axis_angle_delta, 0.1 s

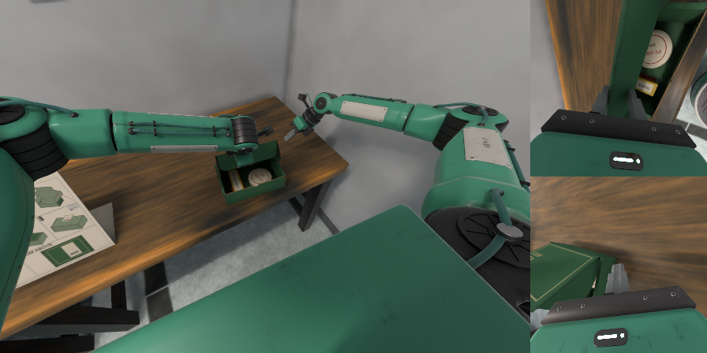R 659 -375 906, 31 49 -82, 34 -86 -38, 0. L 590 -137 961, 52 -2 -86, -86 3 -52, 35. Base. Head -24 52. Camera 124 -34 1446, 56 -25 -79, -41 -91 0

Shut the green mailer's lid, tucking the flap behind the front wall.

right position: 3.6 0.6 -1.4; rotation: 0.54 0.54 0.65 9.3; gripper: 0.0
left position: 0.1 0.0 -0.2; rotation: -0.15 0.46 0.88 0.2; gripper: 3.4
base: 0.0 0.0 0.0
head: 0.1 0.0
